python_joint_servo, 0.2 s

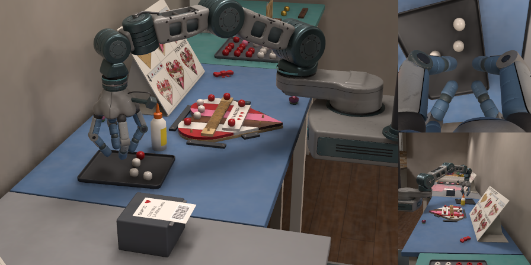R joints 4 -48 59 45 0 76 8, 608 361 82, 0 0 -100, 80 60 0, 40, tips 0 -29 157, 29 0 157, 0 29 157, -29 0 157. Torso joints 579. Base. Camera 14 1707 783, 25 -87 -41, -96 -27 -1
arm.servo_j([0.061, -0.836, 1.022, 0.781, 0.001, 1.335, 0.133])
arm.gripper.move(0.040)
arm.move_thumb(0.000, -0.029, 0.157)
arm.move_index(0.029, 0.000, 0.157)
arm.move_middle(0.000, 0.029, 0.157)
arm.move_ring(-0.029, 0.000, 0.157)
torso.move(0.579)
base.move(0.000, 0.000, 0.000)

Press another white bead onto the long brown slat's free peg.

arm.servo_j([0.059, -0.833, 1.024, 0.779, 0.001, 1.335, 0.132])
arm.gripper.move(0.039)
arm.move_thumb(0.000, -0.030, 0.157)
arm.move_index(0.030, 0.000, 0.157)
base.move(-0.036, 0.000, 0.000)
